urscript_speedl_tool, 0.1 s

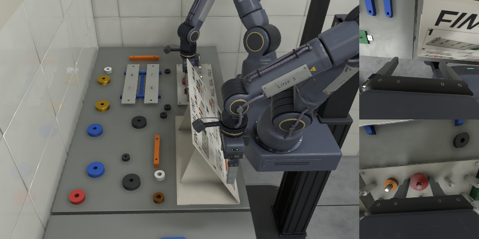R 38 869 1279, 0 100 0, -3 0 100, 55. L 134 715 652, 0 100 0, -3 0 100, 110. Base. Camera 1759, 0 65 76, 100 0 0

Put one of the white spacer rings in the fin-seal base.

speedl(in_tool([0.000, -0.001, -0.138, 0.00, 0.00, 0.00]), a=5) # right
rq_move(127) # right
speedl(in_tool([0.000, 0.000, 0.000, 0.00, 0.00, 0.00]), a=5) # left
rq_move(0) # left
set_base([0.000, 0.000, 0.00])
